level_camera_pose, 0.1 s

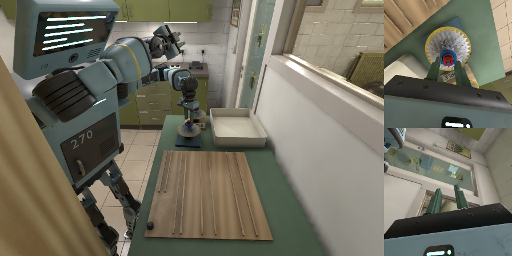R -50 109 843, 44 -2 90, -49 -84 22, 29. L -12 533 899, 0 100 1, -70 -1 71, 32. Base. Camera 688, 1 55 83, 100 -1 0
R488527461544498590451416522029 L497633475500600501430499571032 B500500500

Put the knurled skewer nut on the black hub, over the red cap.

L495627467500600501429499570034
